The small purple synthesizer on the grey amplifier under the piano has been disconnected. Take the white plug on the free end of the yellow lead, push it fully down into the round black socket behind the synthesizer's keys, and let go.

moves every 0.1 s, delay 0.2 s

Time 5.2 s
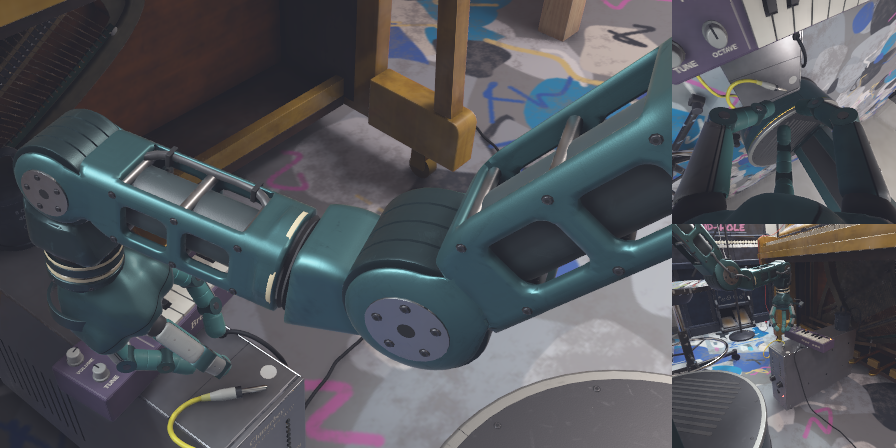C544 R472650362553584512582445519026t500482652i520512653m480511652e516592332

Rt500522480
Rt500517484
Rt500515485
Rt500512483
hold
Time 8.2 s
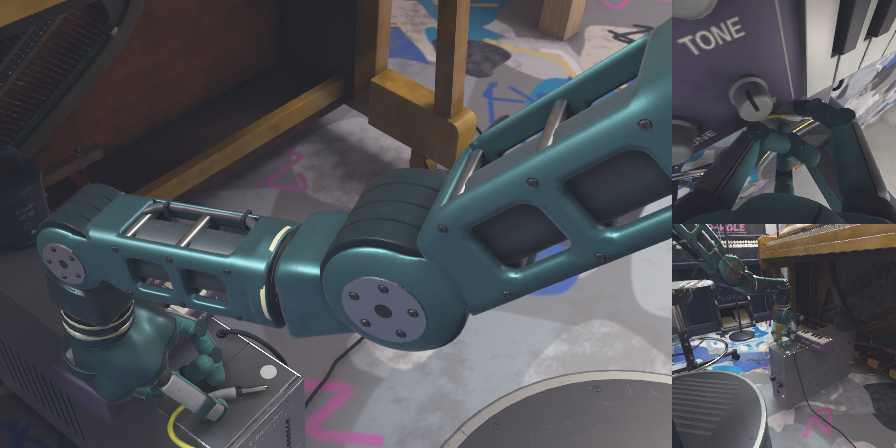C544 R470668362552585511583447518031t500530606i519511653m483510652e513589334

Ri484491490
Ri485491489m516491490
Rm516491490
hold
Ri486492489
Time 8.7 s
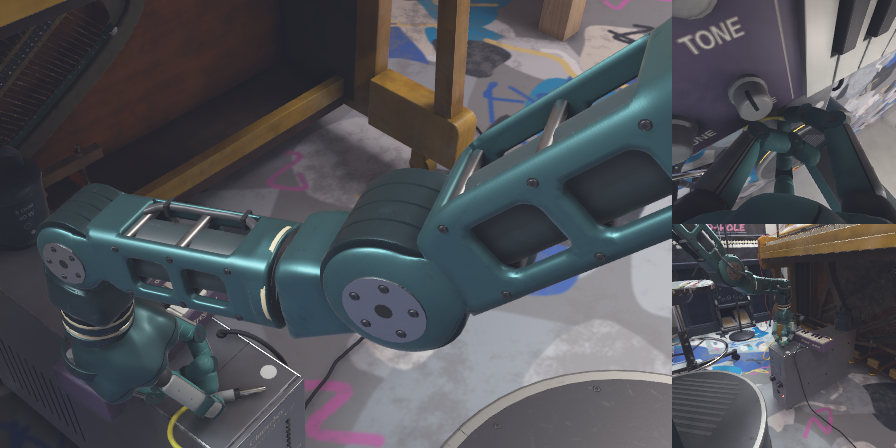C544 R470668362552585511583447518018t500530606i507504648m488507651e513589334

Rt500499498
hold
hold
R500495500
R500488501
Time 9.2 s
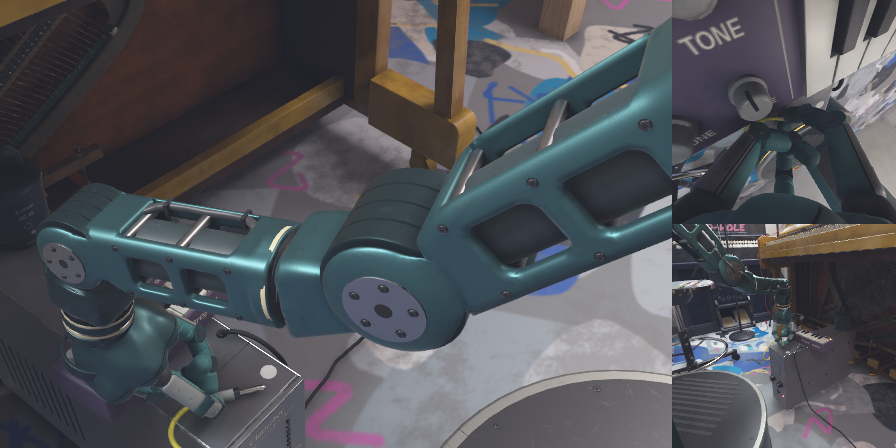C544 R470668362552585511583447518018t500529604i507504648m488507651e513589334

R500481503500501503500
R499476504500502507500
R499473506501504511500
R498472509502506515500
R499474511503506517500
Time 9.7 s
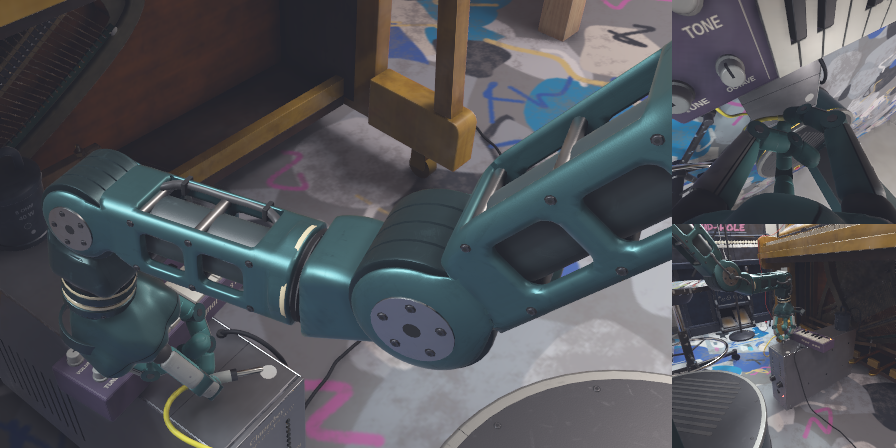C544 R470660363546588511587453516018t500529604i507504648m488507651e517593333

R498477512502506518500
R498481512502506518500
R497484512502506518500
R497487512503506518500
R497488513503506518500
